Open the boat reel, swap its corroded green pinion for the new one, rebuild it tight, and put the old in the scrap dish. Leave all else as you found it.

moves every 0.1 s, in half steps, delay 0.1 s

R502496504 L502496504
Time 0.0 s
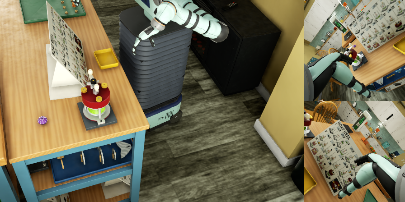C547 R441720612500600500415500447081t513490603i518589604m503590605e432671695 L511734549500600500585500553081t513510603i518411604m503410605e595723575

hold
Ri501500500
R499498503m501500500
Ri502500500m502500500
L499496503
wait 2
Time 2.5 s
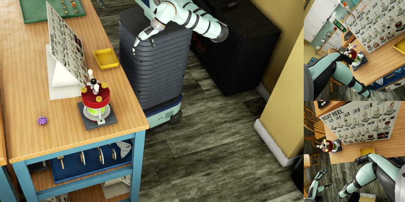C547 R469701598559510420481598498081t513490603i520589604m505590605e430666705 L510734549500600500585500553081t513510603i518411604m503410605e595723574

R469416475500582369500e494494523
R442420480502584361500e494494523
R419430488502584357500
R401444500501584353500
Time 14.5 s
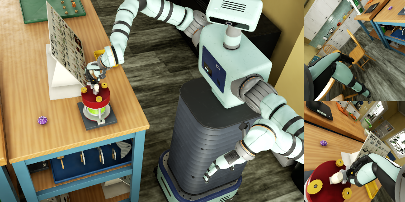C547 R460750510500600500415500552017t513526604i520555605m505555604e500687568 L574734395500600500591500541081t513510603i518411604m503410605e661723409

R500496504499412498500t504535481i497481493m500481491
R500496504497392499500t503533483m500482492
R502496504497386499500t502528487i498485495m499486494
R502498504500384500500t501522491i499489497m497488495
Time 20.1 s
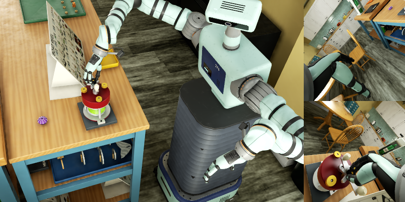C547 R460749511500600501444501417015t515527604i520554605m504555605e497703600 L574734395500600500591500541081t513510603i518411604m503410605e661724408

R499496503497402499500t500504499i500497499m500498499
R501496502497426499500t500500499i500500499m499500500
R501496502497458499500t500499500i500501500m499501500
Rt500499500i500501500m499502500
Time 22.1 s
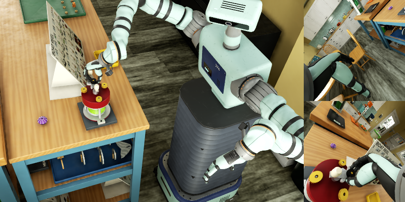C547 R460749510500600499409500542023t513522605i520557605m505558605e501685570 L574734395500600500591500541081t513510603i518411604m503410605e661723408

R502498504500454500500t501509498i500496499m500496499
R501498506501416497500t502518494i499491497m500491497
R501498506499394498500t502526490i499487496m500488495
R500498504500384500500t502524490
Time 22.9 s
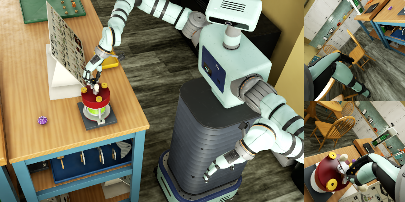C547 R460749511500600501435501424016t513527604i520556605m504555605e497703599 L574734395500600500591500541081t513510603i518411604m503410605e661723409

R499498503497388499500t501511496i499493498m501495498
R501496502497402499500t500504499i499498500m500498500
R501496502497430499500t499500500i500501500m500501500
R503498501497488499500t500499500i500501500
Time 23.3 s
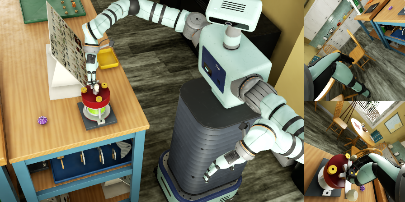C547 R459749511500600500507500400018t514525604i520557605m505555605e494713594 L574734395500600500591500541081t513510603i518411604m503410605e661723408

R504498503500546500500t500499500i500502500m500502500e507478523
R505496504502586499500t500499500i500502500m500503500
R504496503500606500500t500498500i500503500m500503500
R503498501498614501500
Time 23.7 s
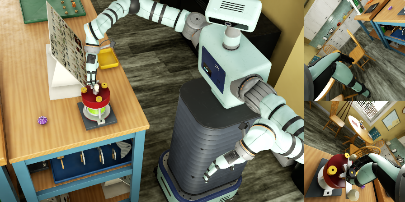C547 R460749511501600501467501406023t513524604i520559605m505558605e497704600 L574734395500600500591500541081t513510603i518411604m503410605e661724408

R503498501498616501500i500501500
R502496499500618500500t500498500i500499500
R501496497500618500500t500498500
R500496500501618502500t500498500m501500500e508446394
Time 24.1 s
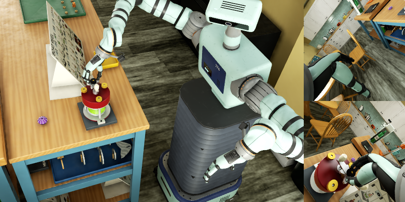C547 R460749511501600500406501466026t513521604i520560605m505559605e498693589 L574734395500600500591500541081t513510603i518411604m503410605e661723408

R501496502501614502500t500502500i500497500m501498500
R503494501501596502500t500504500i500495500m501496500
R503494501503570501500t500501500i500498500m500498500
R501496502503512501500t500506499i500497499m500497499
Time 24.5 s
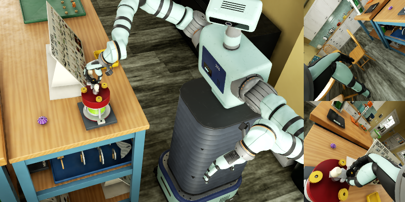C547 R460749510500600499409500542022t513523604i520557606m506557605e501684569 L574734395500600500591500541081t513510603i518411604m503410605e661723408

R502498504502454499500t501515495i499492497m499493497
R503498505499416498500t503525490i498488496m499488495
R503496505499394498500t502524490i498488496m499488495
R501496506500384500500i499488496
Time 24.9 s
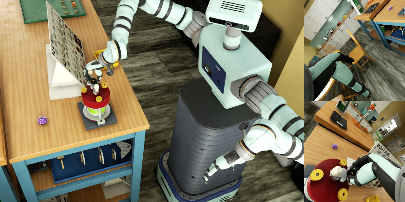C547 R460749510501600500400501504016t515527603i519555605m505556604e498690585 L574734395500600500591500541081t513510603i518411604m503410605e661723408

R501496506498382501500t500522491i499487496m500488495
R501496506498382501500
R498496505500382500500t499522491
R498496505499382498500t499521492i498489497m501489496
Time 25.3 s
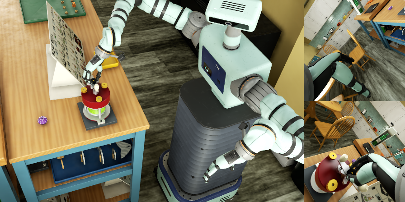C547 R460749511500600501435501424015t515527603i520555605m504555604e497702599 L574734395500600500591500541081t513510603i518411604m503410605e661723409

R497496504497386499500t499515495i499492498m500492498
R499496503496402500500t500505498i500497499m500497499
R499496503497430499500t500500499i500501500m499500500
R501496502499488498500t500499500i500501500m500501500e496504488
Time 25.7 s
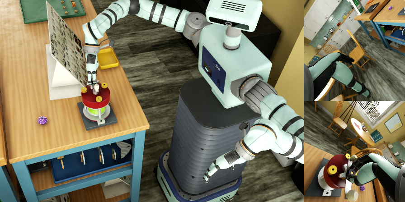C547 R459749511500600500507500400017t515526604i521555605m504556605e494712594 L574734395500600500591500541081t513510603i518411604m503410605e661723408

R504498503499544498500t499499500i500502500m500502500
R504496503500584500500t499499500
R502496504500608500500i500502500m500502500
R504498503500614500500m500501500
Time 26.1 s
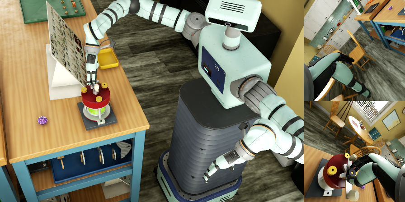C547 R460749511500600501467501406021t515524604i521558605m504558605e497704600 L574734395500600500591500541081t513510603i518411604m503410605e661724408

R504498500500616500500m500499500
R501496497498618501500m500498499e504442439
R499496498499618503500
R501496502501618502500i500499499
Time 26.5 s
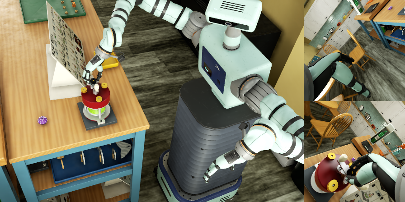C547 R460749510501600499406501466022t515523604i521559605m504558605e498691589 L574734395500600500591500541081t513510603i518411604m503410605e661723408

R501496502503614501500t498497501i499498500m501499501
R500494500503596501500t498500500i499499500m501501500
R502496499503574501500t499511497i499495499m501496499
R504496503501542502500t501522492i499490497m500491496
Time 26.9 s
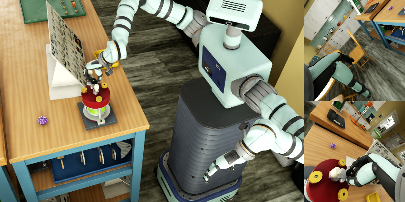C547 R460749510500600499407500536023t514522604i520557605m505557605e501685573 L574734395500600500591500541081t513510603i518411604m503410605e661723408

R502496504t503526490i499488497m499488496
hold
Ri498488497
R500496504502496499500t504524490i498488496m500489496
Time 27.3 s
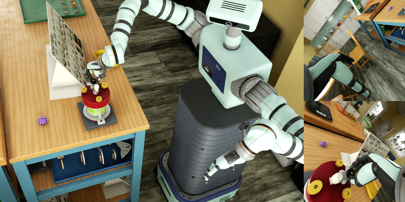C547 R460749510499600500415500553016t512526603i520555605m505555604e502684567 L574734395500600500591500541081t513510603i518411604m503410605e661723409

R500498504502472499500m500490496
R500498504499442498500t504522491i498489496m500491496
R501498506499412498500t503520493i498491497m500493497
R501498506499392498500t502516495i499493498m500494498e483542601
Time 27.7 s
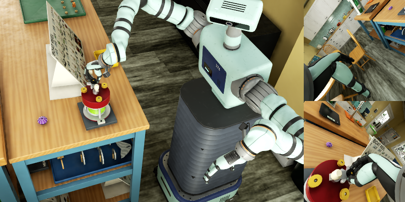C547 R460749510500600500403500524016t513526603i520555605m505554604e499687579 L574734395500600500591500541081t513510603i518411604m503410605e661723408

R502498504499384498500i499492498
R502498504498382501500
R502498504498382501500t500515495m500494498
R500498504499382498500t500514496
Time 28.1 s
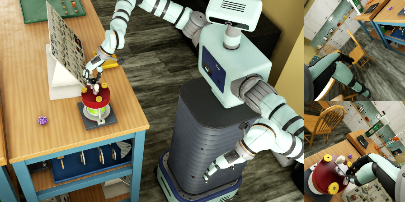C547 R460749511500600501413501450017t514526604i520556605m505555605e498695595 L574734395500600500591500541081t513510603i518411604m503410605e661723408

R499498503499382498500
R501498502497386499500t500510497i499493498m500495498
R501498502497402499500t500504499i500498500m500498500
R501498502497430499500t500500499i500501500m500501500
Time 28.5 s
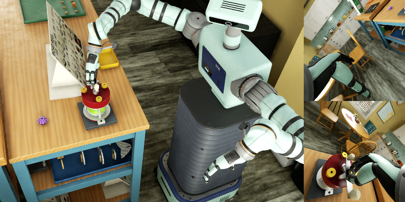C547 R459749511500600501493501400017t513526604i520556605m504555605e495710596 L574734395500600500591500541081t513510603i518411604m503410605e661723408

R503498501497488499500t500499500i500502500
R504498503500546500500t500499500i500502500m500502500e507478523
R505496504500586500500t500499500i500502500m500503500
R504496503500606500500
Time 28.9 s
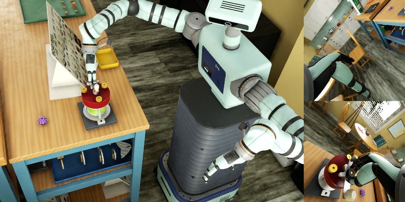C547 R459749511500600501487501401022t513524604i520559605m504557605e496706599 L574734395500600500591500541081t513510603i518411604m503410605e661724408

R504496500500614500500
R504498500500618500500
R502496499498618501500t500498500m500499500
R499496498499616503500i500499500m500499500
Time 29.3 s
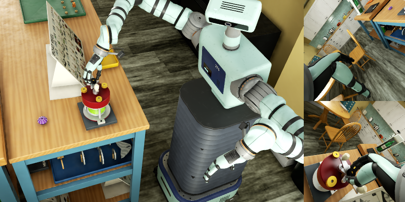C547 R460749511501600500416501446024t513523604i520560605m504559605e499693593 L574734395500600500591500541081t513510603i518411604m503410605e661724408

R500496500501618502500e509448396
R501496502503614501500t499501500i500497500m501498500
R501494502503596501500t500501500i500499500m501500500
R503496501501570502500t500510498i499495499m501496499
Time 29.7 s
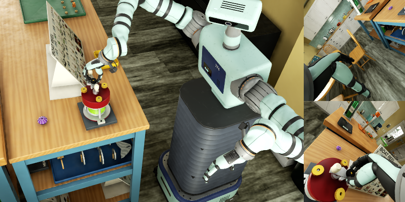C547 R460749510500600499404501529023t513522604i520558605m505557605e501684572 L574734395500600500591500541081t513510603i518411604m503410605e661723408

R501496502501512502500t502519494i499490497m500491497
R502498504502454499500t503526490i498487496m499487495
R501498506501416497500t503524490
R501498506499394498500i498487496m500488495
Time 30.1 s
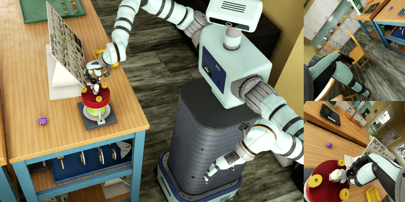C547 R460749510500600500403500524016t514527603i520556605m505555604e500686579 L574734395500600500591500541081t513510603i518411604m503410605e661723408

R501498506498384501500e487550601
R500498504500382500500
R502498504500382500500t501523490
R502498504499382498500t500521491i499488496
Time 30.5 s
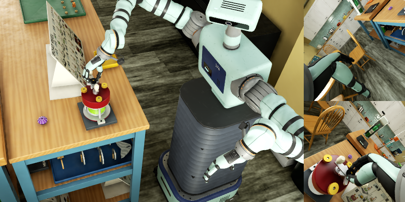C547 R460749511501600501419501441016t514527603i520556605m505555605e498697597 L574734395500600500591500541081t513510603i518411604m503410605e661723409

R499498503499382498500t500519493i499489497m500489496
R499498503497386499500t500514495i499492498m500492497
R501498502497402499500t500505498i499497499m500497499
R501498502497430499500t501500500i499501500m500501500
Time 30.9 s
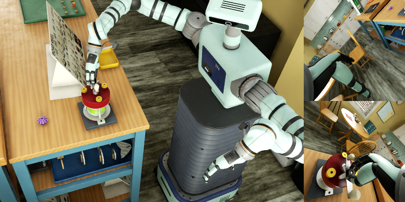C547 R459749511500600501492501400017t513527603i521556605m505556605e495709596 L574734395500600500591500541081t513510603i518411604m503410605e661723408

R504498503497488499500t501499500i499502500
R504498503500546500500t500499500i499502500m500502500
R504498503503586501500t500499500i500502500m500502500e517452534
R504496503500606500500m500502500
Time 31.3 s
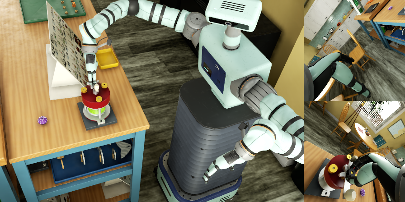C547 R459749511500600501487501401021t514524604i520558605m505558605e496705599 L574734395500600500591500541081t513510603i518411604m503410605e661723409

R504496503498614501500m500501500
R503496501498616501500
R502496499498616501500i500499500
R499496498500618500500
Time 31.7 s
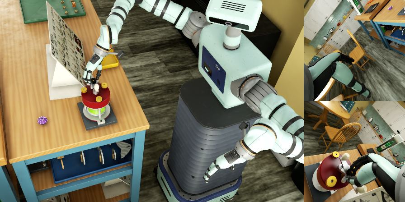C547 R460749511501600500416501446023t514524604i520560605m505560605e499692593 L574734395500600500591500541081t513510603i518411604m503410605e661723408

R500496500501618502500t500497500m500499500e510448393
R500496500501614502500t499500501i500498500m500498500
R501494502503598501500t499501501i500496500m500496500
R503494501503570501500t499499500i500501500m500501500
